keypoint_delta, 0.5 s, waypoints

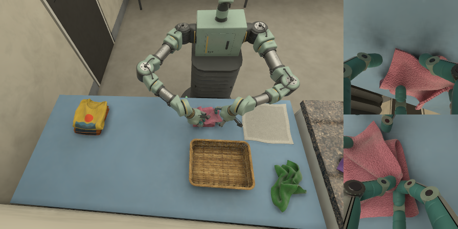R 113 994 503, 48 88 7, -66 41 -63, 1, tips 0 -16 145, -1 0 144, -9 2 143. L 231 999 537, -22 94 26, -36 17 -92, 60, tips 0 38 147, 33 -19 146, -33 -19 147. Base. Camera 1835, -6 87 49, 100 7 0

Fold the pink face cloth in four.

R500499500518489518478513480t500527482i469482465m530486474 L498514502500500500500500500t500500500i500500500m500500500 B500500500
